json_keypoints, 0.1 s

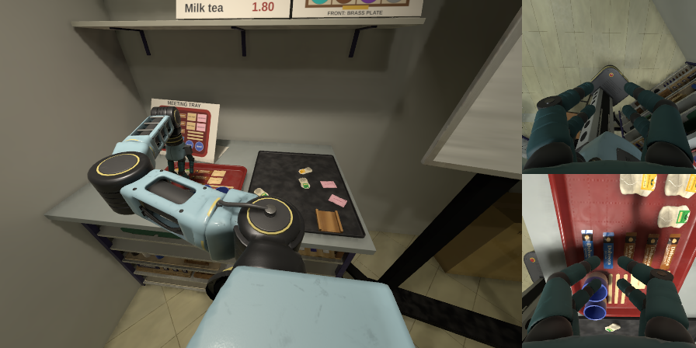R 427 -599 903, 0 0 -100, 3 -100 0, 22, tips 19 -19 131, 19 19 131, -19 19 131, -19 -19 131. L 265 289 1070, 0 0 -100, 71 -70 0, 40, tips 19 28 131, 19 -28 131, -19 -28 131, -19 28 131. Base. Head -83 37. Camera 63 -87 1314, 9 -79 -60, -99 -12 0
{"right": {"points": [427.1, -598.9, 1023.0, 426.3, -578.0, 903.0, 427.7, -620.0, 903.0], "thumb": [18.8, -19.1, 131.2], "index": [18.6, 19.1, 130.6], "middle": [-18.6, 19.2, 131.0], "ring": [-18.6, -19.2, 130.9]}, "left": {"points": [265.1, 287.9, 1189.9, 286.7, 267.6, 1069.9, 244.0, 309.4, 1070.0], "thumb": [18.6, 27.8, 131.3], "index": [18.6, -28.1, 130.9], "middle": [-18.6, -28.0, 130.9], "ring": [-18.6, 28.0, 130.9]}, "base": [0.0, 0.0, 0.000], "head": [-1.450, 0.643]}

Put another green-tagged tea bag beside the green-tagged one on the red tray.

{"right": {"points": [418.1, -605.1, 1020.8, 416.7, -583.3, 900.8, 415.8, -626.2, 900.7], "thumb": [18.8, -19.3, 131.1], "index": [18.6, 18.8, 130.7], "middle": [-18.6, 19.1, 131.0], "ring": [-18.6, -19.2, 131.0]}, "left": {"points": [265.0, 287.9, 1190.0, 286.7, 267.6, 1069.9, 244.0, 309.4, 1070.0], "thumb": [18.6, 28.0, 131.3], "index": [18.6, -28.3, 131.5], "middle": [-18.6, -28.2, 131.5], "ring": [-18.6, 28.2, 131.5]}}
